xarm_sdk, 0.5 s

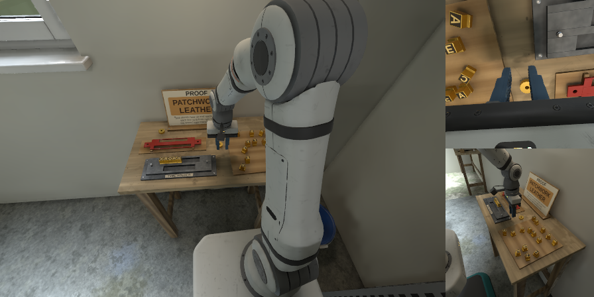R 480 88 868, 0 0 -100, 7 100 0, 24. Camera 1 141 1419, 64 -7 -76, -11 -99 0
arm.set_servo_cartesian([479.9, 88.4, 868.2, 179.9, 0.3, 175.8])
arm.set_gripper_position(188)

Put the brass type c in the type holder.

arm.set_servo_cartesian([486.8, 2.0, 863.6, 180.1, 0.2, 219.4])
